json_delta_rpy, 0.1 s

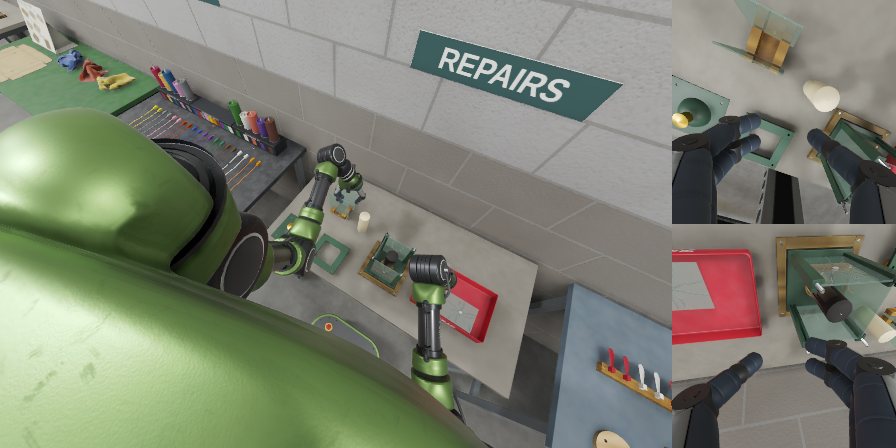R 454 -103 262, 41 14 -90, -8 99 12, 42, tips 0 -30 145, 12 29 146, -12 29 147. L 565 281 251, 0 0 -100, 32 -95 0, 46, tips 0 32 145, 12 -31 146, -12 -30 146. Base. Camera 88 36 1018, 40 26 -88, 54 -84 0

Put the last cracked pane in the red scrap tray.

{"right": {"position": {"x": -2.8, "y": 12.1, "z": -1.2}, "rotation": {"roll": -2.3, "pitch": 1.7, "yaw": 8.6}}}
